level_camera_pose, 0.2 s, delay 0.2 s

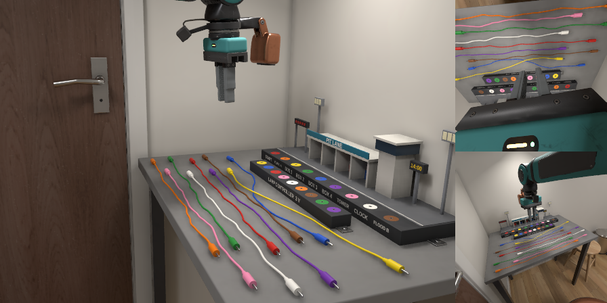R -1 125 955, 5 100 3, -48 0 88, 19. Camera 342, 0 25 97, 100 -1 0
R500531489505600503452500588019

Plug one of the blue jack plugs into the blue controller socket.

R503545512513596526410500543019
